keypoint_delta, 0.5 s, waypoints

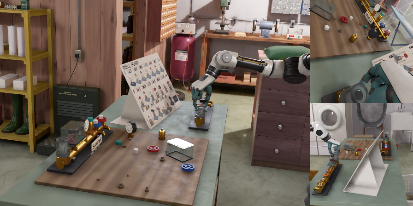R 226 493 1683, 1 100 0, -88 1 -47, 20, tips 13 23 124, 16 72 125, 7 44 68, -10 40 60, -21 40 54. Base. Camera 1482, 1 28 96, 100 -4 0

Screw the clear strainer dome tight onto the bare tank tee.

R501500501487500470509500527t506537485i505462484m500500496r500500499l500501497 B501500500
